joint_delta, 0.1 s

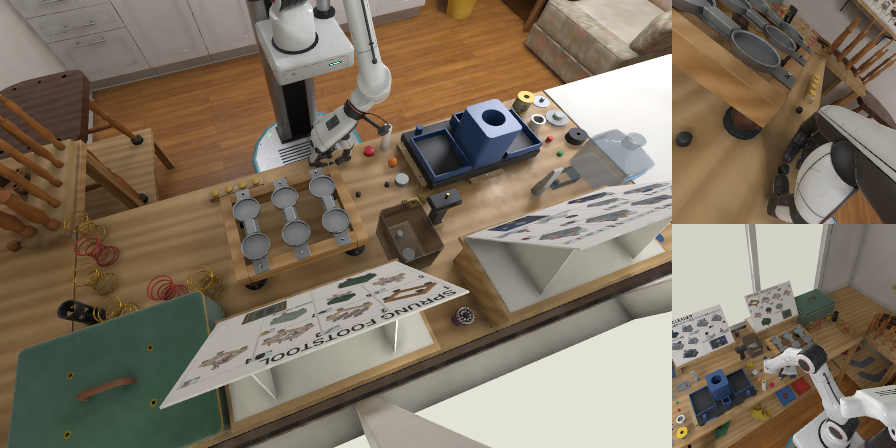R joints -10 33 114 -64 63 120, 549 -49 -2, -1 0 -100, -4 -100 0, 9, tips 24 45 155, 25 89 157, 9 61 106, -14 57 94, -30 55 85. Torso joints 515. Base. Camera 1149 -249 798, -44 15 -89, 36 93 -2

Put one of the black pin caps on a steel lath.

R500501500500499500495t500502500i501495500m500500500r500500500l501500499
